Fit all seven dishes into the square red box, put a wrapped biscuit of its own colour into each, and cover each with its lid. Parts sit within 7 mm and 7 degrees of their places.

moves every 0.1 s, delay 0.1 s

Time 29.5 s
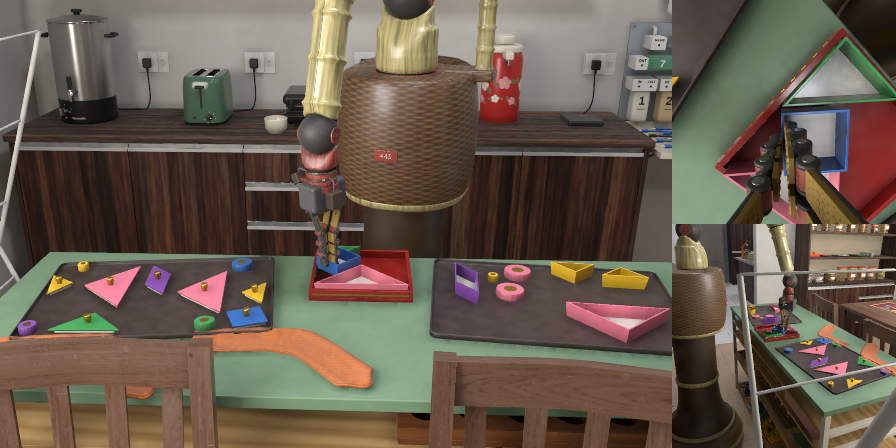C521 R494656595504600505573493568002e508491629

R500507502500500500510
R500503501499500500507
hold
hold
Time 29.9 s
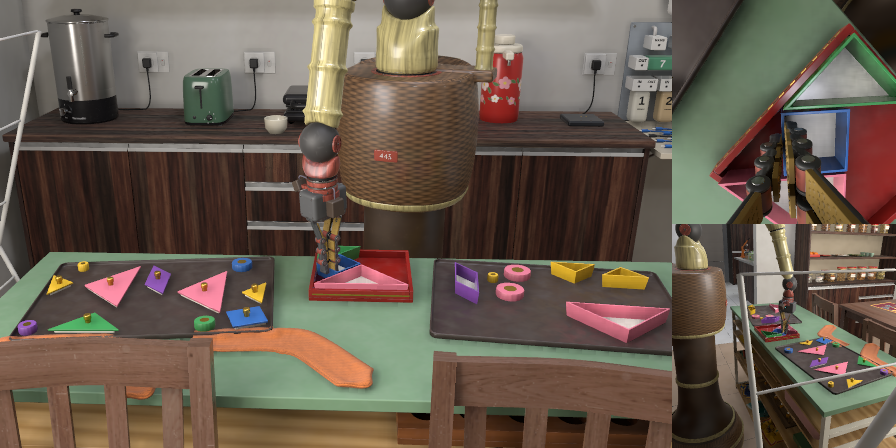C521 R495659595504600505573494568002e507493628

hold
hold
hold
hold
R500485501
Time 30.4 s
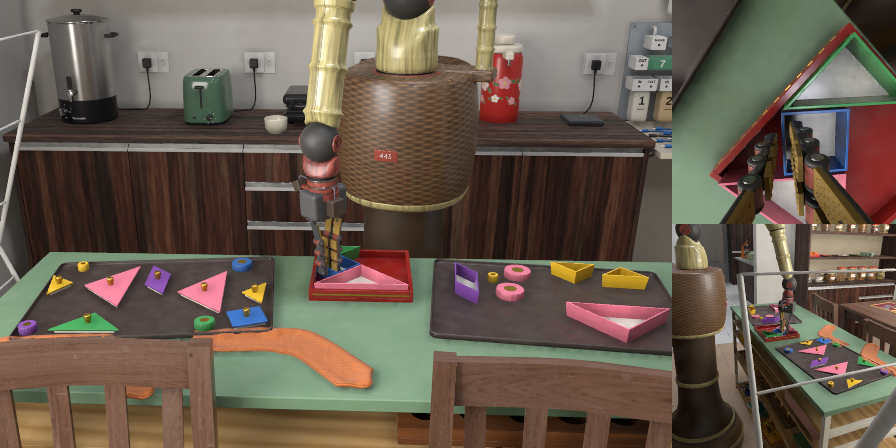C521 R495659595504600505573494568013e507493628

R504472501500500500509
R520463501500499500500
R539465505500497500500
R554473505500494501500
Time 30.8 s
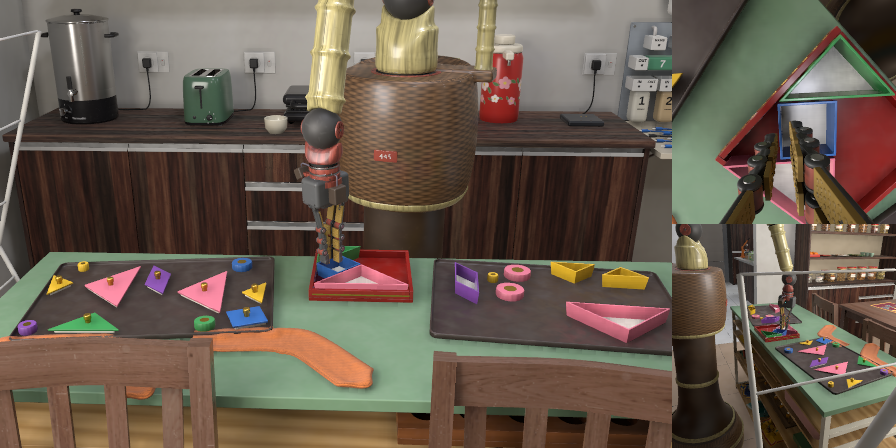C521 R500648595504600504573494568013e514481631

R562484505499491501500
R566493505499490501500
R565496505499489500500
R565498505499489500500
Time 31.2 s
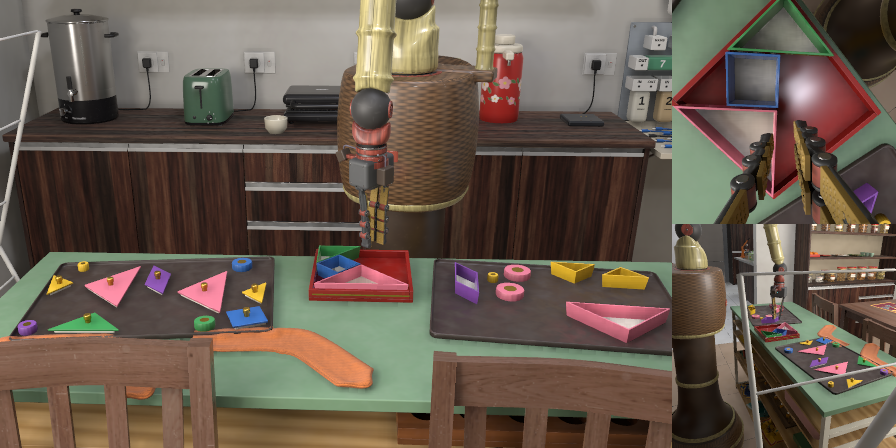C521 R526642597501600503564497577022e533475631

R565498505498489500500
R566499506498489500500
R566499506498489500500
R566499505498489500500
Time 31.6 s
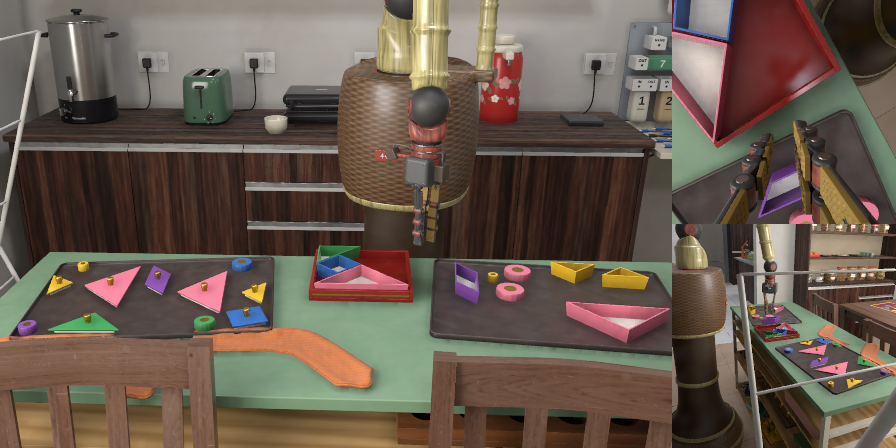C521 R553642599499600501551500586022e553474632

R566499505498489500500
R566499504498489499500
R566499504498489499500
R566499505498489499500
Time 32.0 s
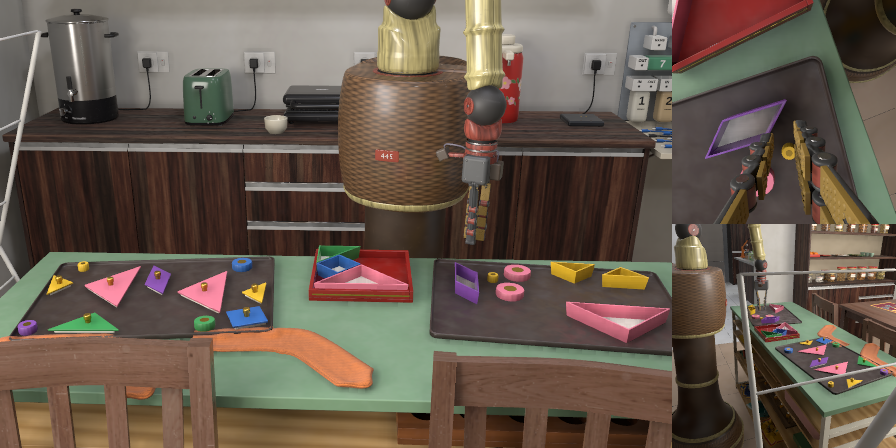C521 R581642601498600498537503593022e573475636

R566499505498489500500
R564500505498489500500
R562501504498490499500
R555502504499492499500
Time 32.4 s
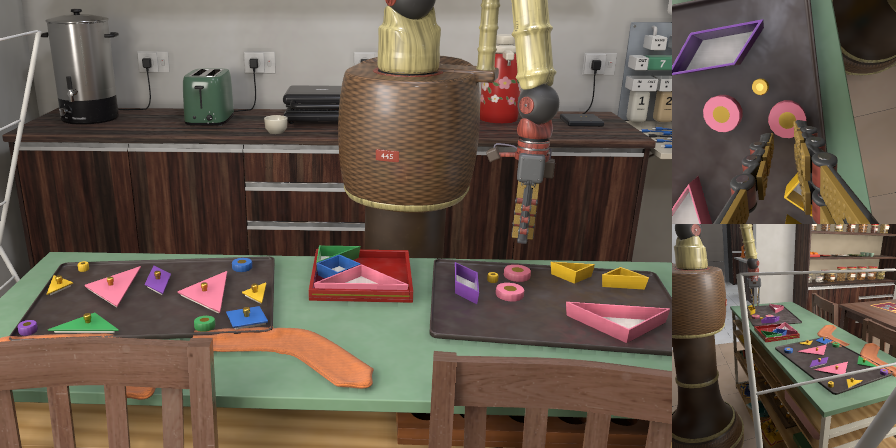C521 R608643602497600495522506597022e590477642

R548504504499494499500
R539506503
R530508503500498499500
R519509502
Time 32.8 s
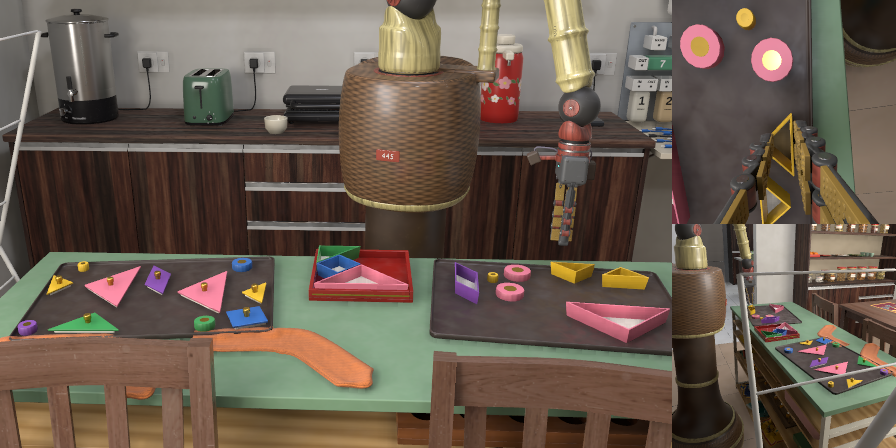C521 R627645604498600493515507599022e600482644

R510508502
R503505501
hold
hold
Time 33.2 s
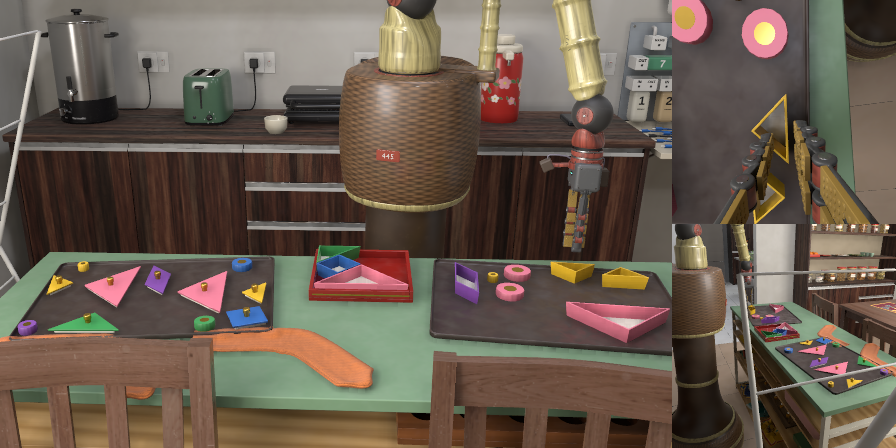C521 R631649604498600494515506599022e602485644

R499498502
hold
hold
hold
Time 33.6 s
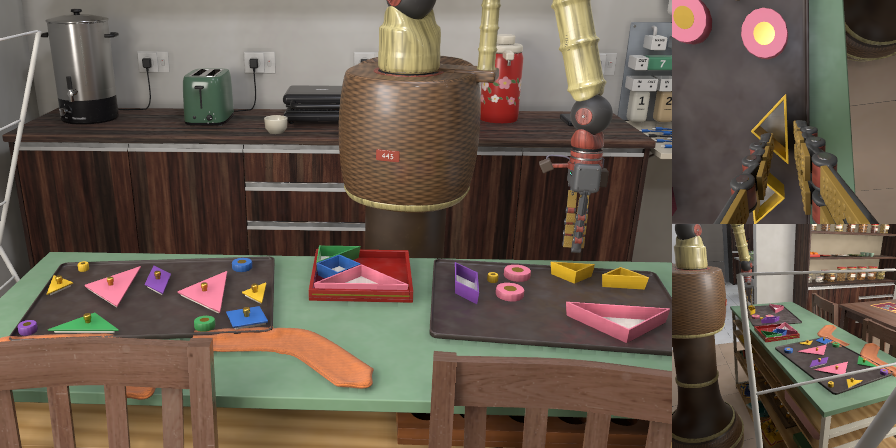C521 R631648604499600494515506599022e602485644

R499497502
hold
hold
hold
R499507501
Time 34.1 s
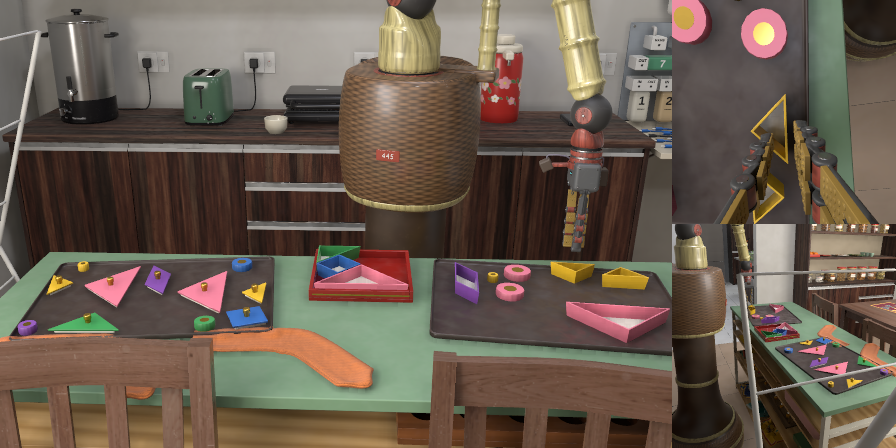C521 R631648604499600494515506599022e602485644

R499516501
R499521501
R500519500499501499500
R500515501
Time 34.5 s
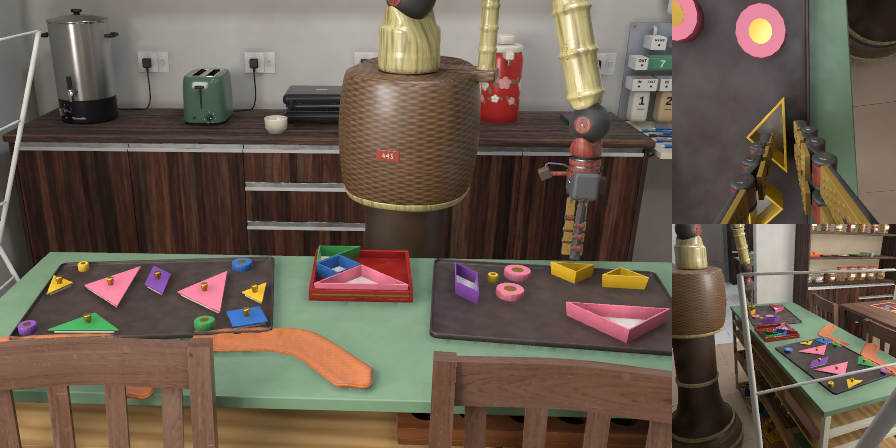C521 R631655604498600494515506599022e604492642

R499510502500500499478
R500504501
R499502501
R500499501499500500500
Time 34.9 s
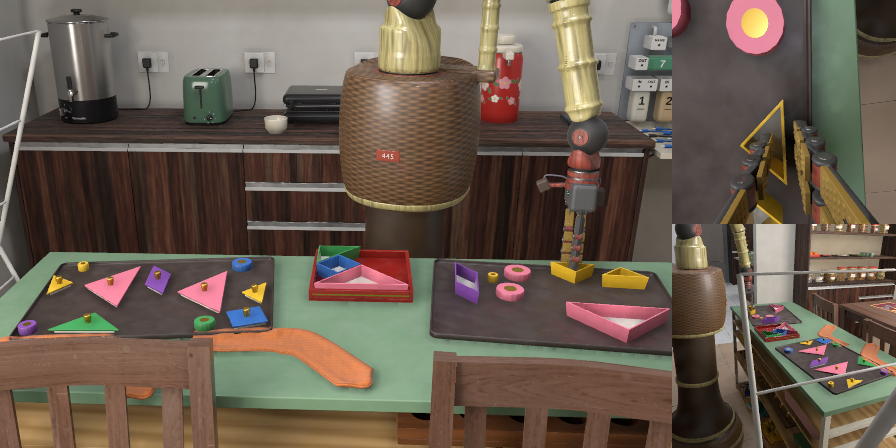C521 R631660604499600494515506599021e604495641

hold
R500498501
hold
hold
